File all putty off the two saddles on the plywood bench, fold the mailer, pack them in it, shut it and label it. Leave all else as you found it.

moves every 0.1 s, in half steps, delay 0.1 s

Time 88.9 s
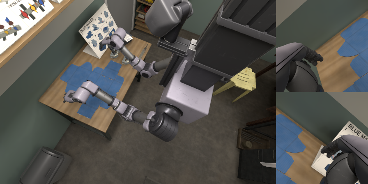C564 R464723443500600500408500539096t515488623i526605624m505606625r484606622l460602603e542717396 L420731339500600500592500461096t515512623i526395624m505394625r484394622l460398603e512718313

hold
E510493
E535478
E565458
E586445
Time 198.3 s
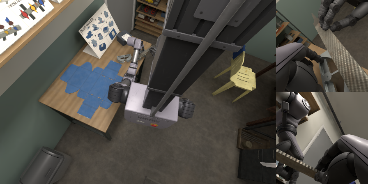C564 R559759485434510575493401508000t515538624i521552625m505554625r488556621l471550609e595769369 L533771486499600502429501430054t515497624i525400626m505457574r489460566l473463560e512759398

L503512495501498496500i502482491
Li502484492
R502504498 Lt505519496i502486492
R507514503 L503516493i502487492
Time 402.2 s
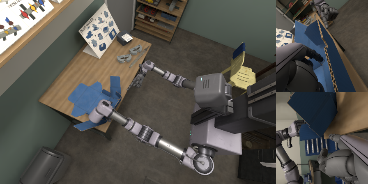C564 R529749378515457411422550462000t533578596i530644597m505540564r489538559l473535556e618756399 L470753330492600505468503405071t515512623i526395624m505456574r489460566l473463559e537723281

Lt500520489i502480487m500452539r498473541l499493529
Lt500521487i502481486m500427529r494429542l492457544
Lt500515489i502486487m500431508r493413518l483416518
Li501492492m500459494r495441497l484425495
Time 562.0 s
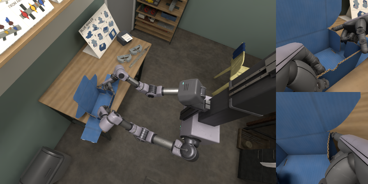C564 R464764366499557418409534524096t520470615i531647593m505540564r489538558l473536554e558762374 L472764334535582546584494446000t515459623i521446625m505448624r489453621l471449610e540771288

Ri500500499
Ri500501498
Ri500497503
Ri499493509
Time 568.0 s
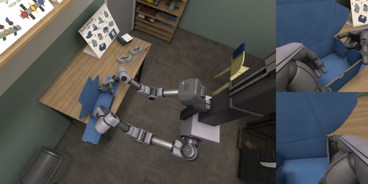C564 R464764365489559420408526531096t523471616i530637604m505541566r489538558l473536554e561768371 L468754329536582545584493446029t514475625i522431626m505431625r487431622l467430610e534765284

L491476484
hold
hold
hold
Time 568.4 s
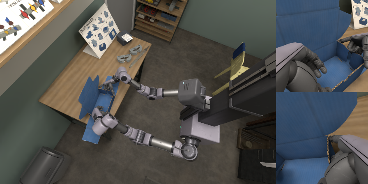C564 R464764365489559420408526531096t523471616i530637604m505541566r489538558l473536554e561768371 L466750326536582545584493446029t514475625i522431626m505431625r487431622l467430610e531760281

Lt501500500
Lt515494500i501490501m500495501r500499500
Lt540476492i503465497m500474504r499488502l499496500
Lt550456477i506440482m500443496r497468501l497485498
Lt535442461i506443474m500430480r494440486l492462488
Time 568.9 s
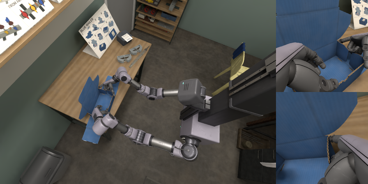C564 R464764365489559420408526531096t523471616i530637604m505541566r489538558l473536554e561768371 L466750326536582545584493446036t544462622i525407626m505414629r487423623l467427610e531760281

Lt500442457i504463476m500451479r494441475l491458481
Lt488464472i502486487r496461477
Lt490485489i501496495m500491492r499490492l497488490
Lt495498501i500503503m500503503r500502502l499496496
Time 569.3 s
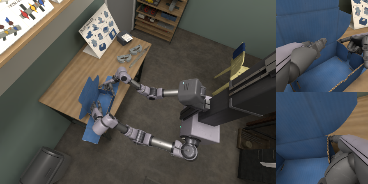C564 R464764365489559420408526531096t523471616i530637604m505541566r489538558l473536554e561768371 L466750327536582545584493446028t560399576i530359600m505354609r480358601l457384592e531760281

Lt495507509i499509509m500550519r503530518l501505503
Lt488514515i497522518m500598499r507579510l509543514
Lt481519515i497525517m500595457r508597469l516577492
Lt481516510m500554442r505568443l514570460
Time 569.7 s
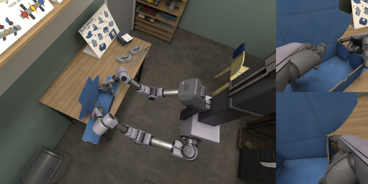C564 R464764365489559420408526531096t522471616i530637604m505541566r489538558l473536554e561768371 L466750326536582545584493446000t551408588i528374613m505430620r486418620l463410603e531760281

Lt486510504i499511505r501523448
Lt493505502l501506472
Lt497502500m500500493r500498493
L501500496501502502500m500499495r500499497l500499496
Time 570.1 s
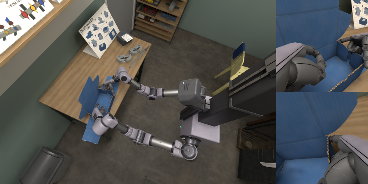C564 R464764365489559420408526531096t522471616i530637604m505541566r489538558l473536554e561768371 L466750326536582545584493446000t534421595i526390621m505461568r489463560l473464557e531760281

L503500481499510511500
L505500465498518521500l500500499
L503502458499522527500
L502504456500522529500
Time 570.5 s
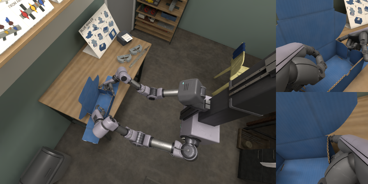C564 R464764365489559420408526531096t522471616i530637604m505541566r489538558l473536554e561768371 L466750321530586541578502438000t533422594i526390621m505460564r489462558l473464555e531762279

L500506456502522529500
L501510458501522527500
L499512459502522529500
L499512461502522529500
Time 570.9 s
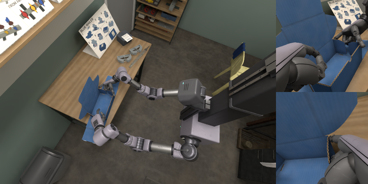C564 R464764365489559420408526531096t522471616i530637604m505541566r489538558l473536554e561768371 L465751312517591538564519426000t533422594i526390621m505460564r489462558l473464555e531766269

L501512460502520529500
L501516460502522529500
L502516462502522529500
L502516462502520529500
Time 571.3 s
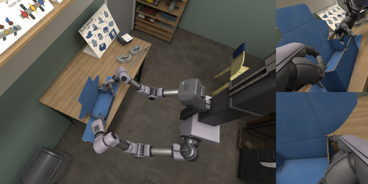C564 R464764365489559420408526531096t522471616i530637604m505541566r489538558l473536554e561768371 L464754304502593537545532417000t533422594i526390621m505460564r489462558l473464555e532771259

L502518462502520529500
L502520462501522527500
L504520462502522529500
L504520463502522529500
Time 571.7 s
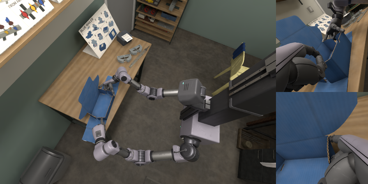C564 R464764365489559420408526531096t522471616i530637604m505541566r489538558l473536554e561768371 L464758296488591539523541412000t533422594i526390621m505460564r489462558l473464555e535774247

L504524463500522529500
L502524464500520529500
L502524464502520529500
L501526460502522529500
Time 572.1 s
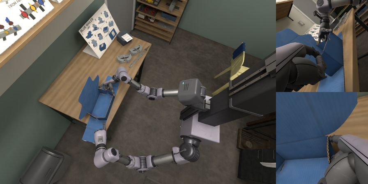C564 R464764365489559420408526531096t522471616i530637604m505541566r489538558l473536554e561768371 L464762289474587542499544410000t533422594i526390621m505460564r489462558l473464555e539776236

L499526461500522529500
L497530461500520529500
L497530461500520529500
L497532459500520529500
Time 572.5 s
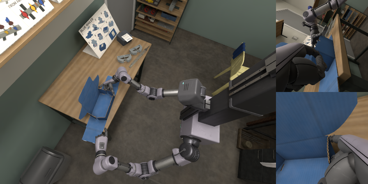C564 R464764365489559420408526531096t522471616i530637604m505541566r489538558l473536554e561768371 L463768280462579548474541412000t533422594i526390621m505460564r489462558l473464555e542776226

L496534457500520531500
L496536457500520531500
L494538458500518529500
L494538458500518529500
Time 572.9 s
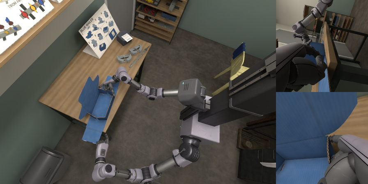C564 R464764365489559420408526531096t522471616i530637604m505541566r489538558l473536554e561768371 L461775272452569555453532418000t533422594i526390621m505460564r489462558l473464555e545775219

L497538459500520531500
L496540464502520529500
L484538482500512516500
L473532499
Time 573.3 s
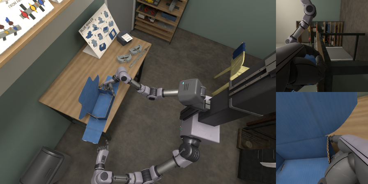C564 R464764365489559420408526531096t522471616i530637604m505541566r489538558l473536554e561768371 L459783264447557563436522426000t533422594i526390621m505460564r489462558l473464555e546774216

L469528509
L469526509
L472516506
L474506505
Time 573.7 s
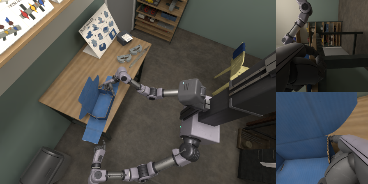C564 R464764365489559420408526531096t522471616i530637604m505541566r489538558l473536554e561768371 L452789266447557563435521427000t533422594i526390621m505460564r489462558l473464555e540772224

L474502505
L473500508
L474500505
L476500505
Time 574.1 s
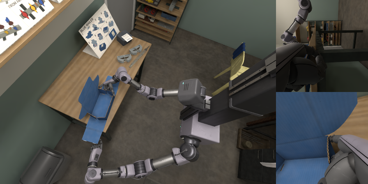C564 R464764365489559420408526531096t522471616i530637604m505541566r489538558l473536554e561768371 L446789268447557563435521427000t533422594i526390621m505460564r489462558l473464555e534766230

L474500505
L474500505
L486500502
L498500499
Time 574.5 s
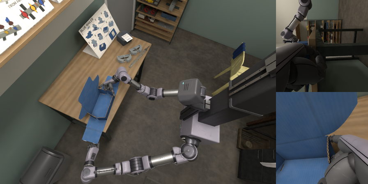C564 R464764365489559420408526531096t522471615i530637604m505540566r489538558l473536554e561768371 L441789269447557563435521427000t533422594i526390621m505460564r489462558l473464555e527755236

hold
hold
L501478496500500500500
L500456492
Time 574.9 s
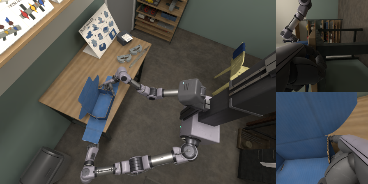C564 R464764365489559420408526531096t522471615i530637604m505540566r489538558l473536554e561768371 L441789269447557563435521427000t533422594i526390621m505460564r489462558l473464555e526753237

L500448492
L503448495i500501501
L504446501
L504448507i500500501
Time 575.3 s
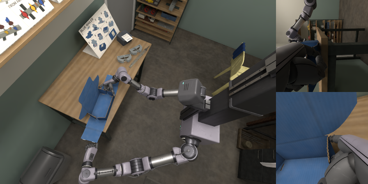C564 R465764365490559420408526531096t523470615i530637604m505540567r489538558l473536554e561768371 L441777268447557563436521426000t533422594i526390621m505460564r489462558l473464555e527754234

Rt496498498i500498502m500500495 L502446514503500495500i500499500
Rt496498499 L503450518503502489500
Rt496500500i500497503m500500497 L505452524504502484500
Rt497503502i500496503 L506454528503502481500i500499499
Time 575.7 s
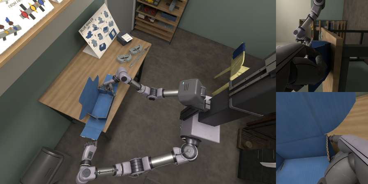C564 R465764365489559420409526531096t523467613i530638603m505540563r489538558l473536554e561768371 L441766272451559564436525427000t533422594i526390622m505460564r489462558l473464555e526752235

Rt497504502m500500501 L507458533503502481500
Rt497505503m500500501 L505464534503500482500
L504480522503500489500
L502494506
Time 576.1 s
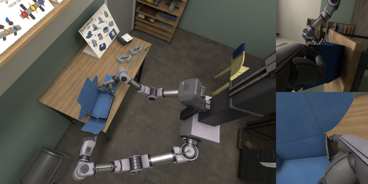C564 R465765365489558420409526531096t523466612i529636605m505540563r489538558l473536554e561768371 L443757279459564565440535428000t533422594i527389621m505460564r489462558l473464555e524747239

Li500501500
hold
hold
hold
